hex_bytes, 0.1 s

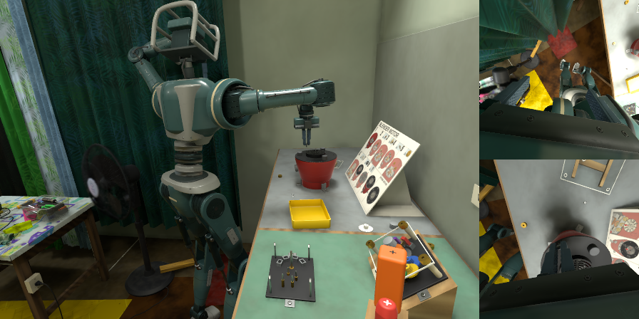R 293 359 1309, 0 100 0, 100 0 -3, 8. L -214 18 1500, 0 100 0, 69 0 -73, 110. Base. Camera 541, -2 30 95, 100 8 0

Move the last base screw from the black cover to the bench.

8C58148BF80180084CFFF800800800800800800000800800800
